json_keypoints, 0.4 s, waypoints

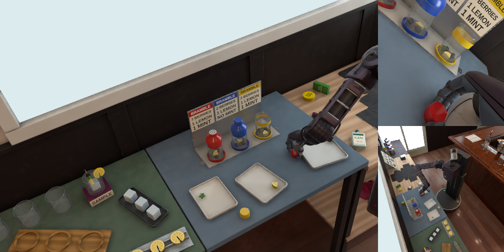R 459 -158 15, 0 0 -100, 94 -33 0, 25, tips 13 20 105, 20 58 105, 5 58 105, -8 33 51, -17 33 46. Base. Camera -58 633 966, 63 -44 -64, -66 -74 -14
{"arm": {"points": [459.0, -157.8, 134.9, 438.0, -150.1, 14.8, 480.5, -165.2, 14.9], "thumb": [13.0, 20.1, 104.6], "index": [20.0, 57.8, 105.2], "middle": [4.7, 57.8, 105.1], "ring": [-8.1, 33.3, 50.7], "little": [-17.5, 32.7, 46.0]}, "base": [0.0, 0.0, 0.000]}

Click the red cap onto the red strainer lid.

{"arm": {"points": [463.8, -153.0, 178.6, 449.8, -147.8, 58.6, 478.5, -157.7, 58.7], "thumb": [13.9, 34.4, 100.7], "index": [19.0, 50.5, 103.4], "middle": [5.5, 51.0, 103.5], "ring": [-8.0, 34.2, 47.6], "little": [-17.6, 33.7, 44.0]}, "base": [0.1, 0.2, 0.000]}
